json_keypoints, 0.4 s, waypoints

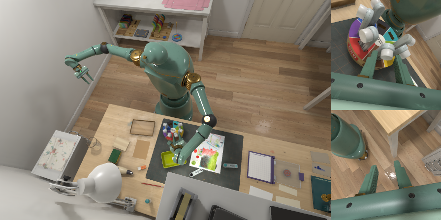R 436 -553 935, 7 57 -82, 99 -13 0, 34. L 463 310 857, -66 -51 -55, -74 55 38, 34. Base. Camera 788 541 2060, -35 -31 -89, -53 84 -9
{"right": {"points": [427.8, -620.7, 1033.9, 409.8, -549.3, 935.4, 463.2, -556.1, 935.3]}, "left": {"points": [542.5, 371.7, 923.4, 443.2, 325.3, 867.6, 483.5, 295.5, 847.0]}, "base": [0.0, 0.0, 0.000]}

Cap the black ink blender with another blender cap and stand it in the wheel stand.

{"right": {"points": [427.0, -620.9, 1033.5, 409.1, -548.7, 935.6, 462.4, -555.7, 935.5]}, "left": {"points": [548.3, 379.3, 930.4, 450.3, 331.7, 873.2, 491.2, 302.3, 853.2]}, "base": [0.0, -0.2, -0.001]}
